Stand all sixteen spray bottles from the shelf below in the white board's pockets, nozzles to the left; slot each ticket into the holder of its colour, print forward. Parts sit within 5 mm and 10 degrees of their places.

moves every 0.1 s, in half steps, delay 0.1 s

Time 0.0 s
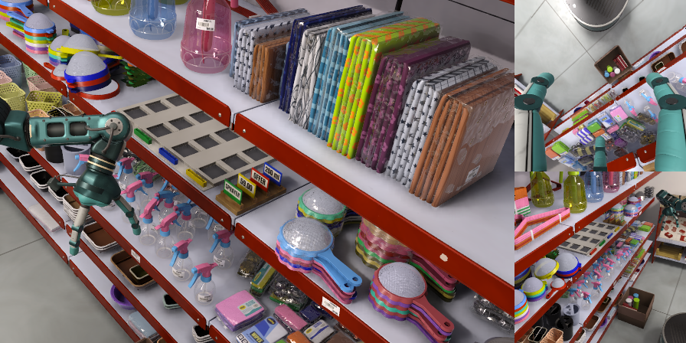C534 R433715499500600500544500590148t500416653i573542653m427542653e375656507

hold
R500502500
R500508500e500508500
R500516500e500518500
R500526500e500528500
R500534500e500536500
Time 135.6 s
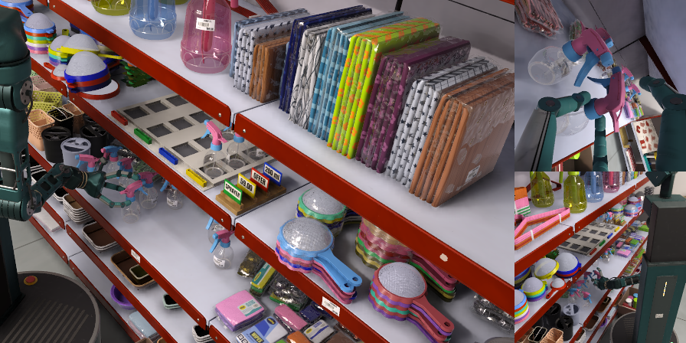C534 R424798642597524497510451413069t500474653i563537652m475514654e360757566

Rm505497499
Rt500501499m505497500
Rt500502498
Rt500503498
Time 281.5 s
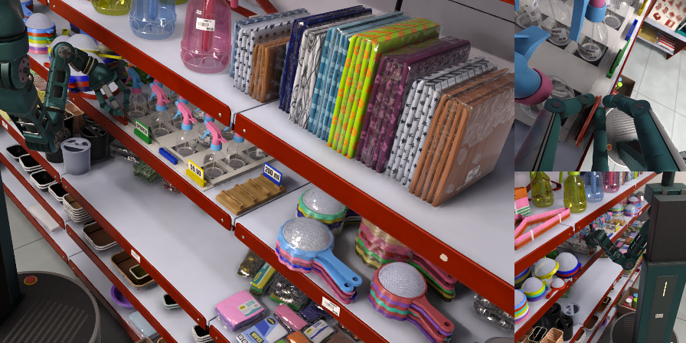C534 R416722651556574464431518430015t500482652i512507651m488507651e366731615

hold
R498480499497498501500
R501460494497496501500
R521452475498496499500
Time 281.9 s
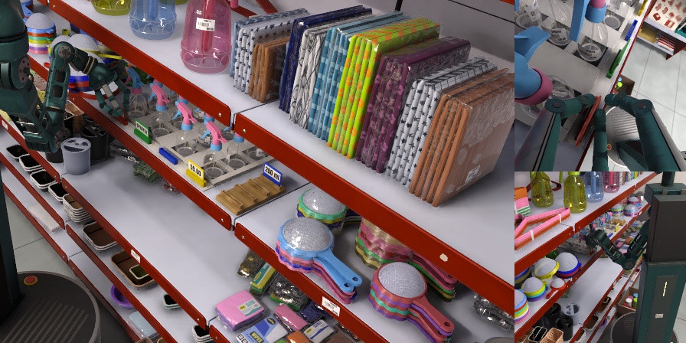C534 R416719651556574463432517429018t500482652i515509652m485509652e367730618

R544460450498498499500
R565474429498500499500
R578486417499504497500
R582494413498506495500
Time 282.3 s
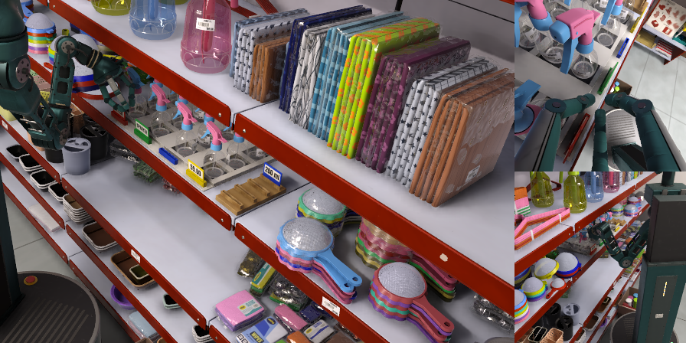C534 R426712640557574463433517428018t500482652i515509652m485509652e374730615

R580496412498506495500
R579496414498506495500
R577496413499508493500
R577498413499508493500
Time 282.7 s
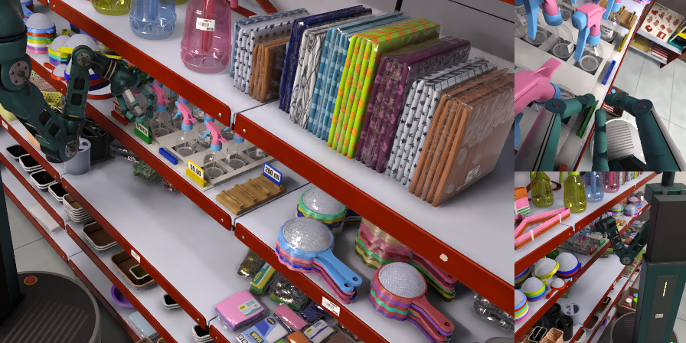C534 R443711622558571460430518431018t500482652i515509652m485509652e383733606

R578498411499508493500
R578498411499506493500
R577496413499506493500
R577496413499506493500
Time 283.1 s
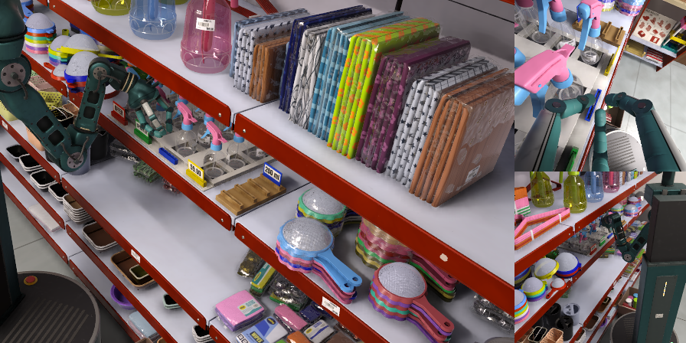C534 R459711603559568457427521435018t500482652i515509652m485509652e390734596

R579496414499506493500
R579496414499506493500
R579496414499506493500
R581496415499504493500
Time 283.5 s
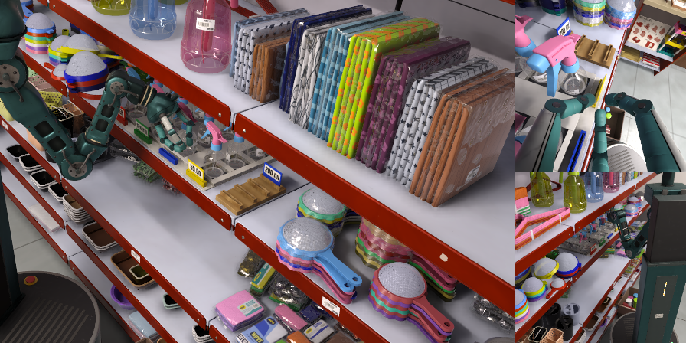C534 R476710585559566453425524438018t500482652i515509652m485509652e398733587

R584496418498504495500
R587494424498502495500
R594494430498500495500
R599496437498500495500
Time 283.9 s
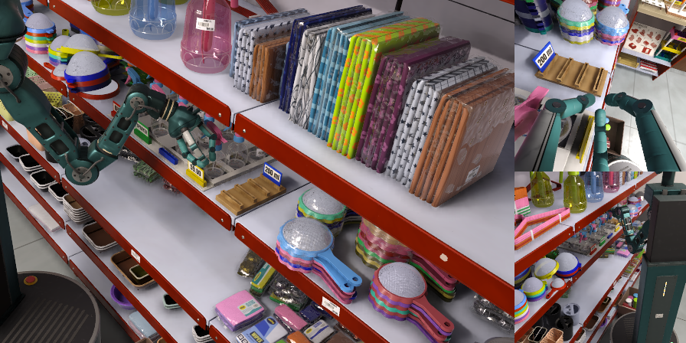C534 R494709568560563451424526440018t500482652i515509652m485509652e407729579

R604494446
R603496465496498498500
R604498488496496500500
R601502524495494502500
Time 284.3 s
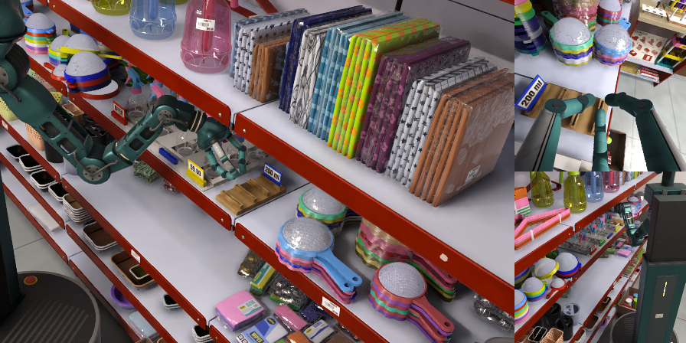C534 R515708558561561450425526440018t500482652i515509652m485509652e418720575

R595504557494494504500
R582508575492494503500
R566508576494494504500
R549508564495494502500
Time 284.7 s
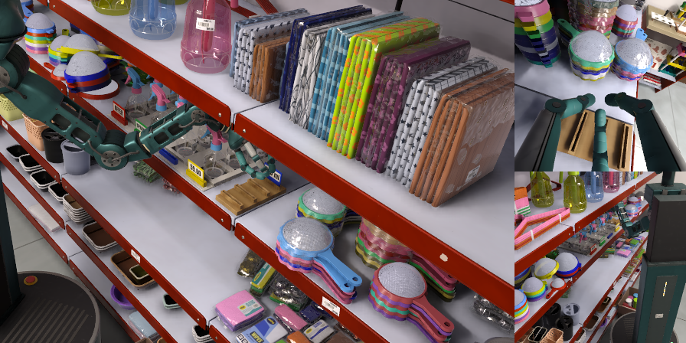C534 R533710567561561449426521436018t500482652i515509652m485509652e428709581

R535504548497494501500
R517502528497496501500
R506500512
hold
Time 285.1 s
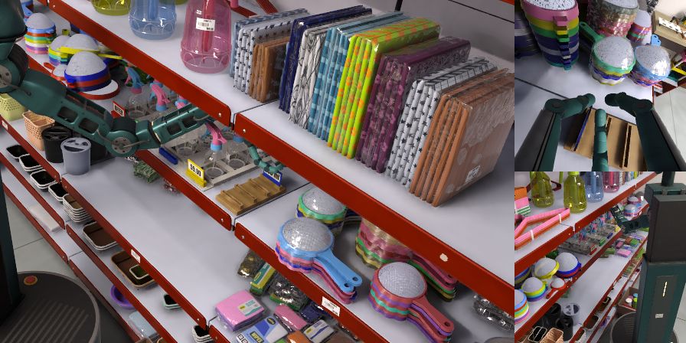C534 R540710576561561449427518434018t500482652i515509652m485509652e431704584

hold
R499504502504498502500
R501510503507498503500
R500520504509498509500
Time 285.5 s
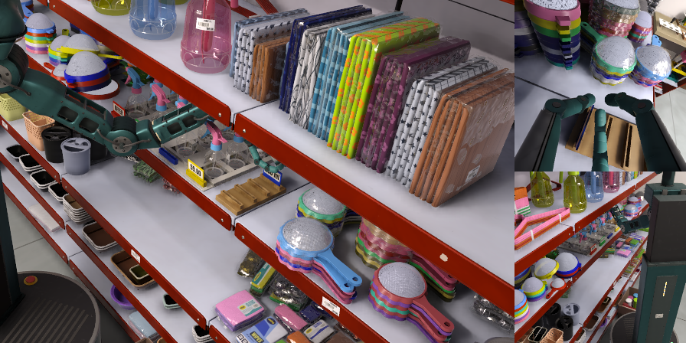C534 R539711576561562451428519433018t500482652i515509652m485509652e431704583

R498528504512496512500
R496530503514496513500
R498526504514496511500
R498518504511498510500
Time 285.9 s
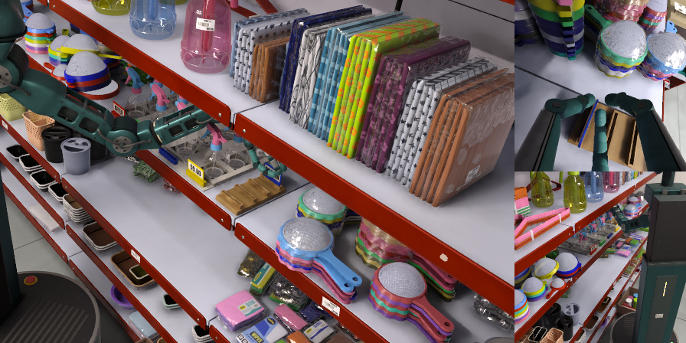C534 R539717577557570458428519433018t500482652i515509652m485509652e432703582

R499512502506498505500
R499506502
hold
hold
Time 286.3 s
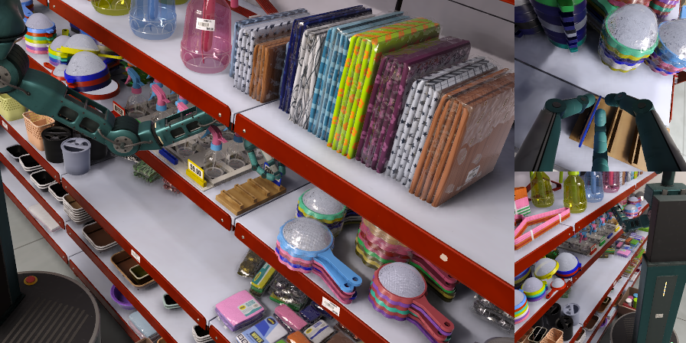C534 R539719578555574461428519433018t500482652i515509652m485509652e432703581

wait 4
R498498499
hold
hold
hold
Rt500503501i497499500m503499500
hold
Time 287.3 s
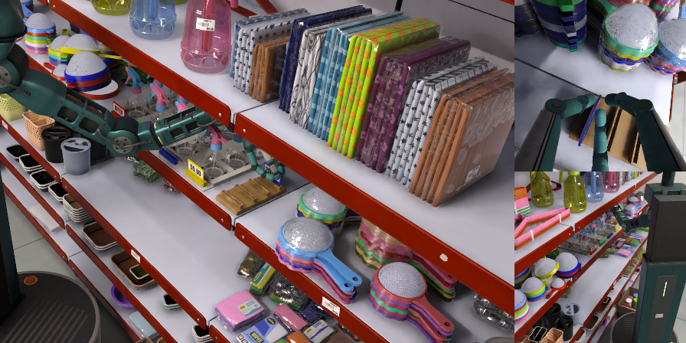C534 R539719577555574461428519433018t500482652i515509652m485509652e432703581

Rt500503501
Rt500505499i497498500m503499500
Rt500505499i497498500m503498500
Ri497498499
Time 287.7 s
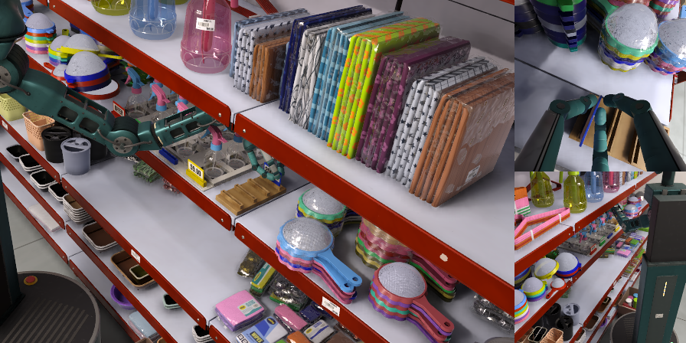C534 R539719577555574461428519433010t500487653i512507652m488507652e432703581

Ri496498499m504498499
Rt500503499i496498498
Rt500504499i496498499m504498499
Rt500506498i496498499m503498499
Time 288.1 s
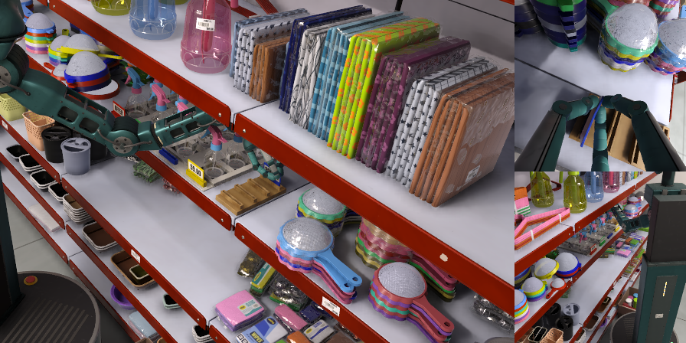C534 R539719577555574461428519433005t500488653i509505652m491505652e432703581

Rt500507498
Rt500507497i495497498
R500498500t500507496i494497497
R501486498
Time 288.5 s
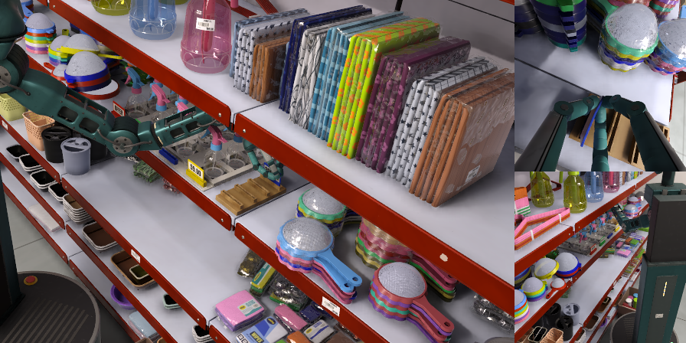C534 R539719577555574461428519433004t500489653i508505652m491505652e432703581

R497472496
R485462484
R472464466500502496500
R454474444497504488500
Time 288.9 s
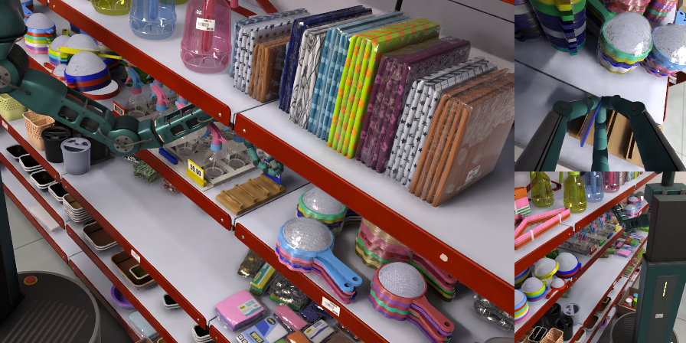C534 R537713575556573461428520433004t500489653i508504652m491505652e432704580

R438484430494504484500
R424496428494504484500
R413502436497502488500
R403506458500498496500
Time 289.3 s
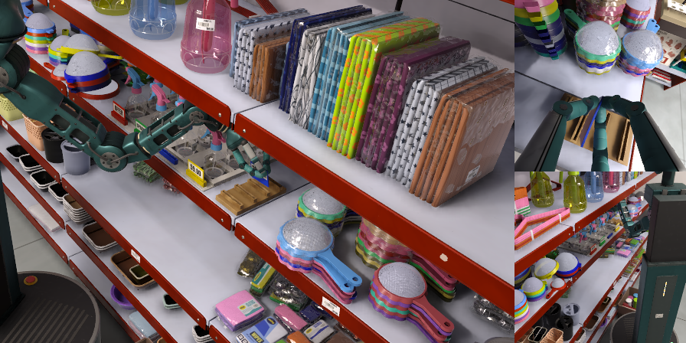C534 R524710562562566458429526435004t500489653i508504652m491505652e420718573

R396502477502496505500
R393504493504496515500
R394506504507498519500
R399508525507500517500
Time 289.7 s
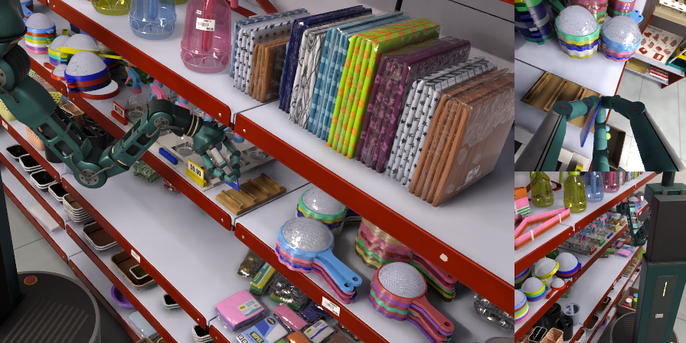C534 R502711558561569461430524433003t500489653i508504652m491505652e411726570

R406508543508500515500
R416506564507500512500
R425502577506502510500
R430498586505502507500
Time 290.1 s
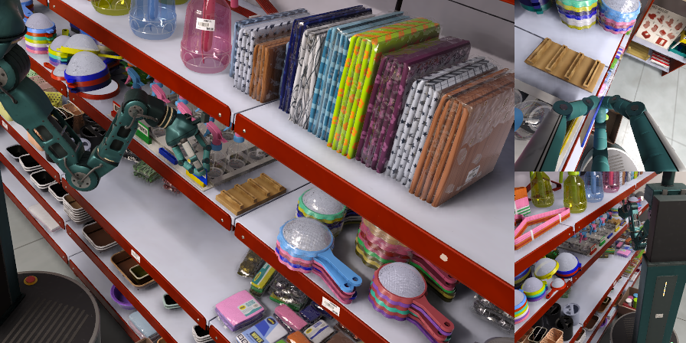C534 R483712567555576465428521434003t500489653i508504652m491505652e405730576

R432496587505500507500
R437496589505500507500
R444496588505498504500
R453502584505498504500
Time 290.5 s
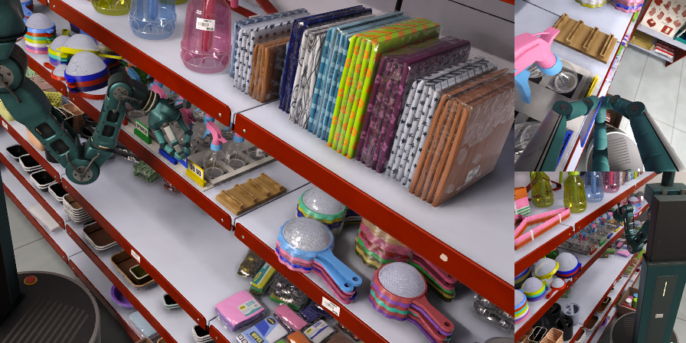C534 R469712586552579468427521435003t500489653i508504652m491505652e402730587

R463512571503498504500
R476518555503498504500
R484520537
R493514519
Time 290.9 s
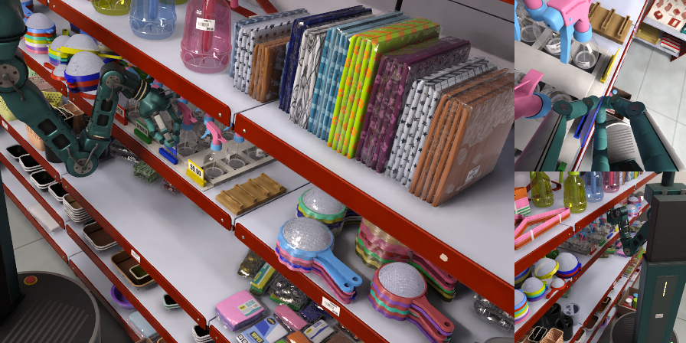C534 R462714599551581470428521434003t500489653i508504652m491505652e397732593

hold
hold
hold
R501504498
R502508496500498500500
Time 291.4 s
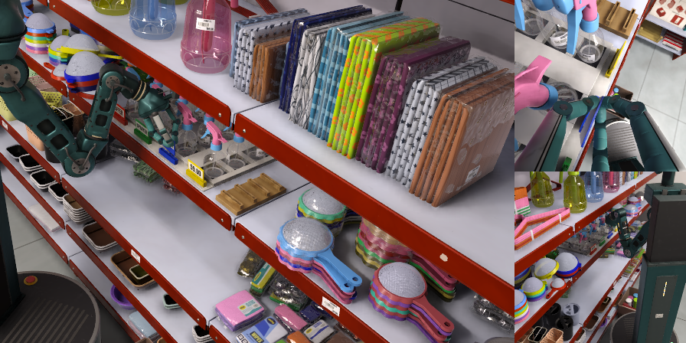C534 R462715601550581471428521434003t500489653i508504652m491505652e396732593

R502510496
R501510498499500502500
R502510501
R504510502497500501500
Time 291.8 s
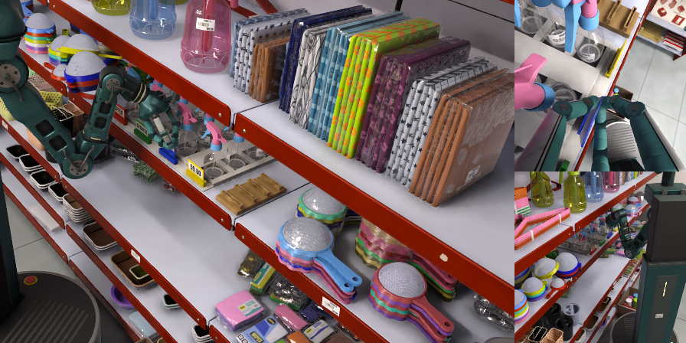C534 R462717600550581471428520434003t500489653i508504652m491505652e395733592

R505508498
R504506495
R501506498496500498500
R498506504491500496500
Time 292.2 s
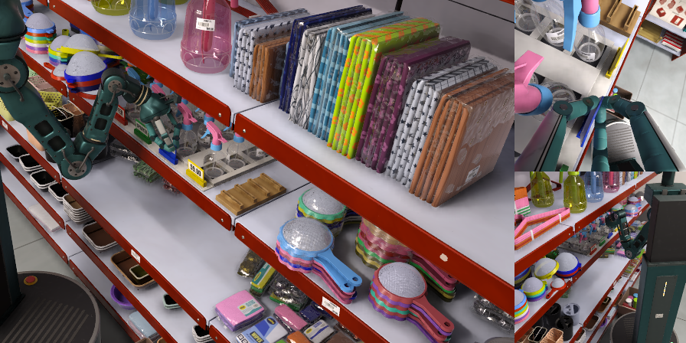C534 R463719600550581470428519433003t500489653i508504652m491505652e393734591

R497508507488502492500
R497510507488502492500
R497510507490500493500
R498510504494500495500
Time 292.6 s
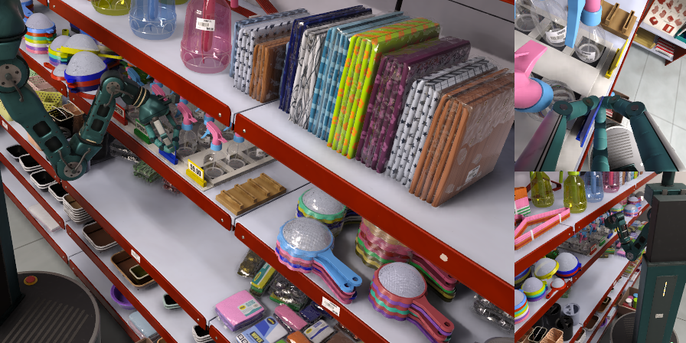C534 R463721601553576463428517432003t500489653i508504652m491505652e388736591

hold
R498502499
hold
hold
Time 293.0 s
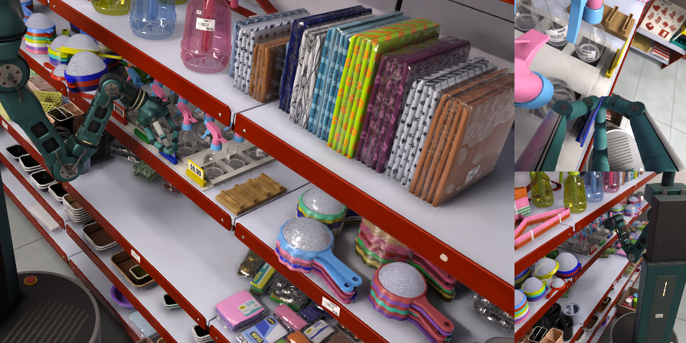C534 R462721601555574461429517432003t500489653i508504652m491505652e387736591

Rt500497500i503501500m497501500
hold
Rt500497500
Rt500497500i503501500m497501500
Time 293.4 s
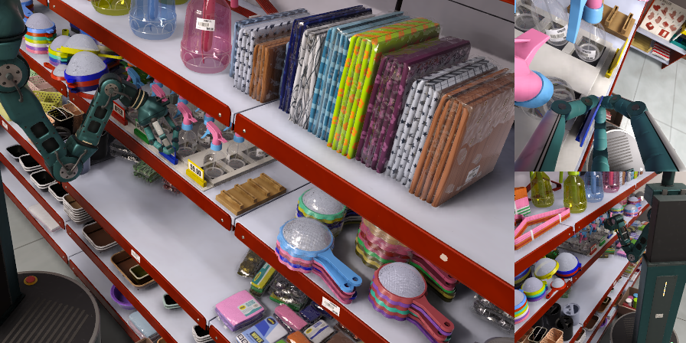C534 R462721601555574462429517432008t500486653i509505652m489506652e387736591

Rt500496500i503501500m497501500
hold
Ri503502500m497502500
Ri503502500
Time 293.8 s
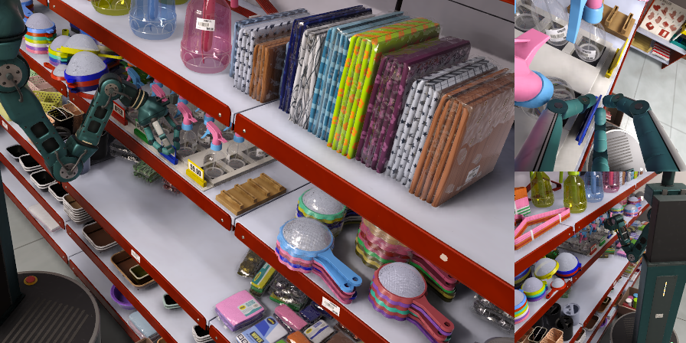C534 R462721601555574462429517432016t500482653i513507652m486508652e387736591

Ri503502501
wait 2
R499482502
R500466496500498500500
R504460473498498499500
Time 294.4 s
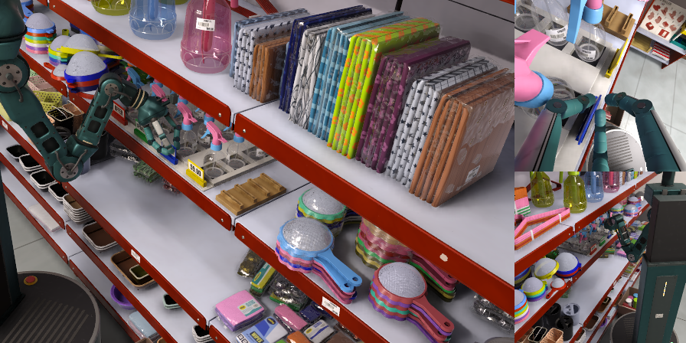C534 R462719601555574462429517432019t500482653i515509653m485509652e390735592

R513468444497500496500
R523484416496502494500
R530498397495502493500
R532506391493502492500
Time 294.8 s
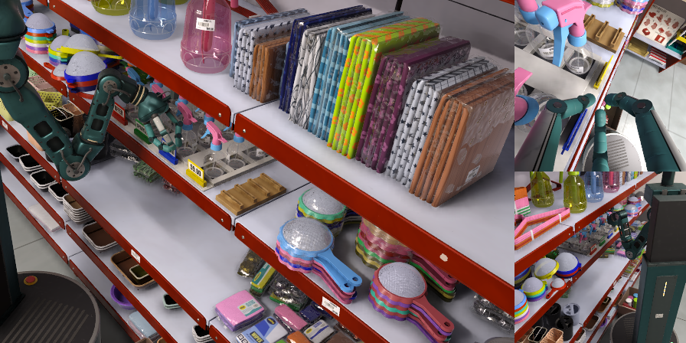C534 R465714588557572460429518432019t500482653i515509653m485509652e393735586

R531506390494502490500
R523502391492500489500
R515498390492500489500
R507494397492500489500
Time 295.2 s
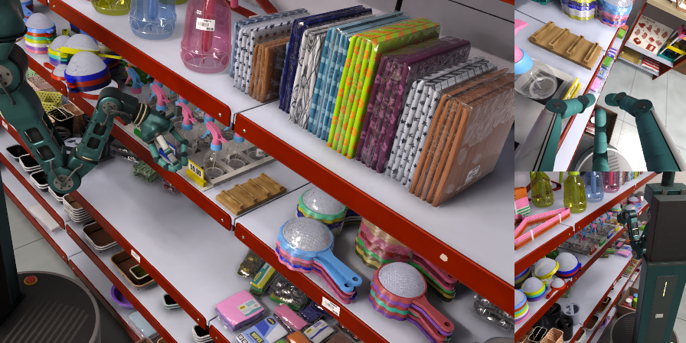C534 R471715566561566456430519431019t500482653i515509653m485509652e390737575

R503496411494500490500
R502496432495500491500
R502496450496500494500
R500498473497500496500
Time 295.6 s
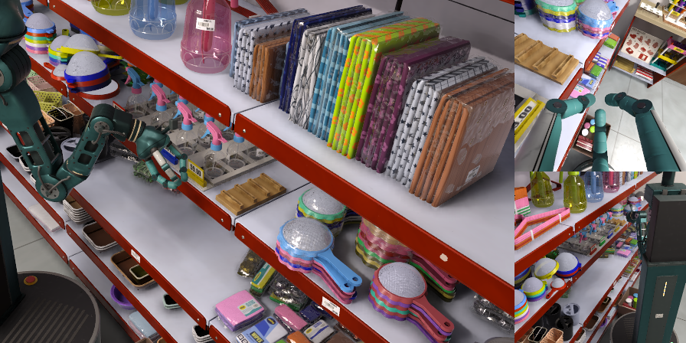C534 R472713548565560454432521430019t500482653i515509653m485509652e387738568

R500500491
hold
hold
hold
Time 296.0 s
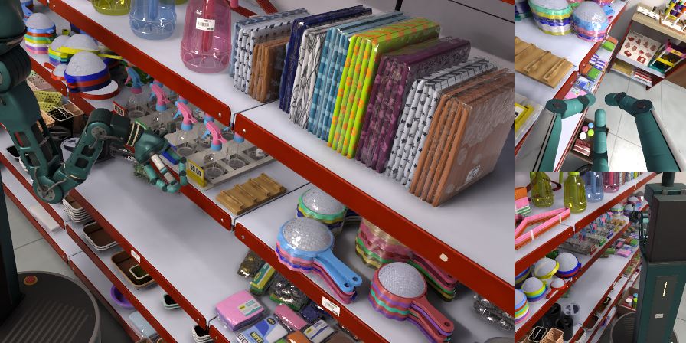C534 R472713546566559454432521430019t500482653i515509653m485509652e387738568

Rt500490499i510506500m490506500
Rt500481500i512507500m487507501
Rt500468504i521512505m479512505
Rt500468503i521512504m479512504
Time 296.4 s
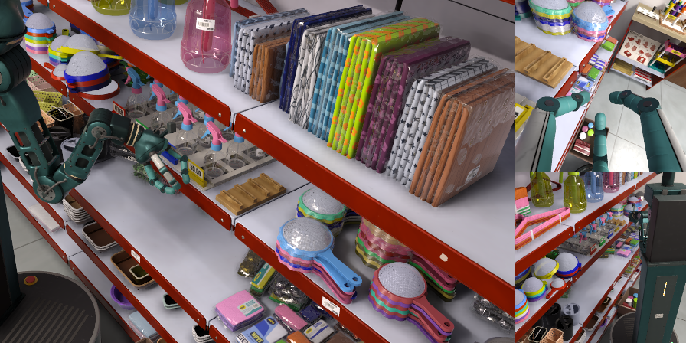C534 R472713546566559453432521430049t500464654i527515654m473516654e387738568

Rt500473500i522512502m478512502
Rt500478499i522513500m478513500
Rt500484499i522513498m478513498
Rt500489500i519511497m481511497
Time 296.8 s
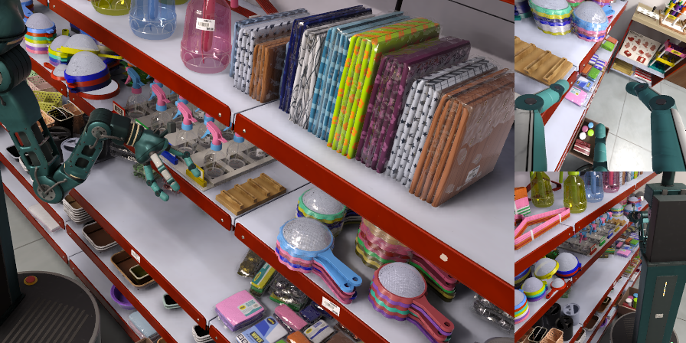C534 R472713546566559453432521430112t500432655i554531657m446531656e387738568

Rt500490499i516509497m485509497
Rt500490499i512507498m489506498
Rt500490498i509505498m492505498
Rt500491498m495503499
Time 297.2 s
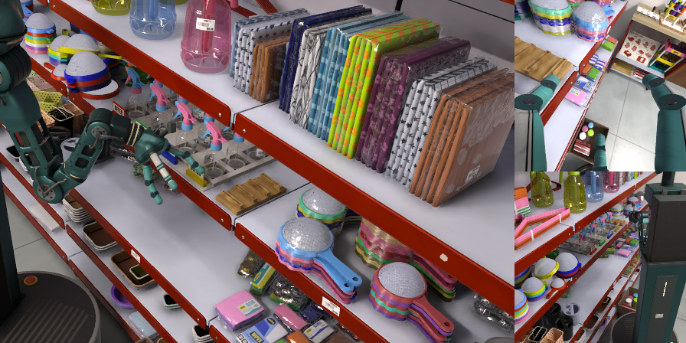C534 R472713546566559453432521430146t500419654i571541653m430540653e387738568

Rt500495498
Rt500499499
Rt500501500
hold
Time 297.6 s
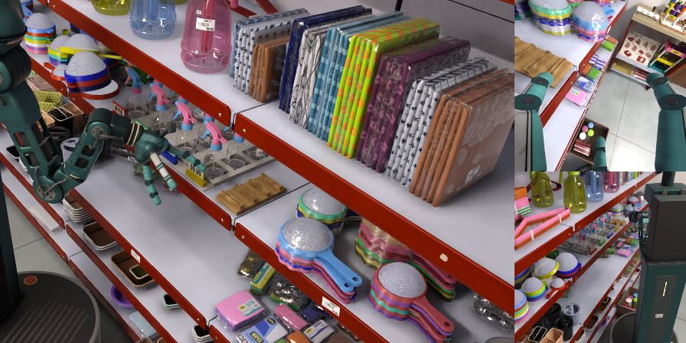C534 R472713546566559453432521430148t500415652i573542653m427542653e387738568

hold
hold
hold
hold
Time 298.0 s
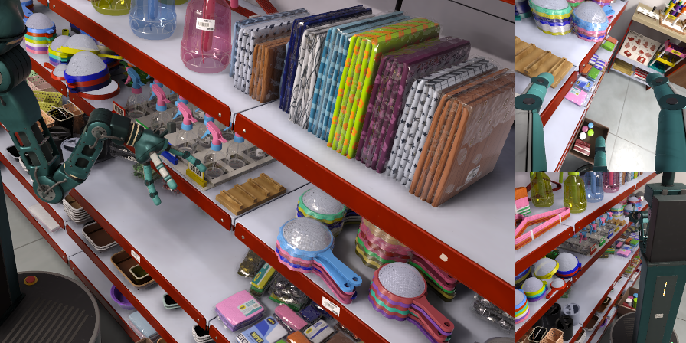C534 R472713546566559453432521430148t500416652i573542653m427542653e387738568

hold
hold
hold
hold
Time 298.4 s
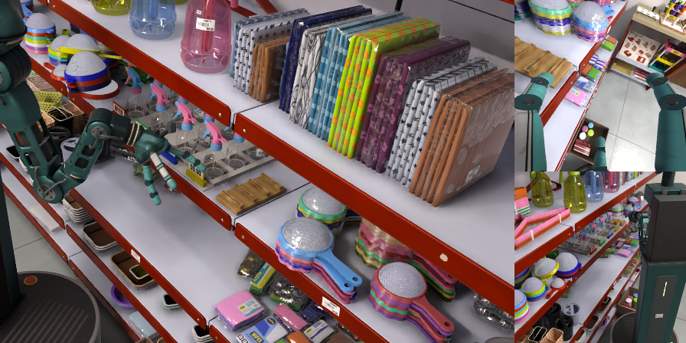C534 R472713546566559453432521430148t500416652i573542653m427542653e387738568

done
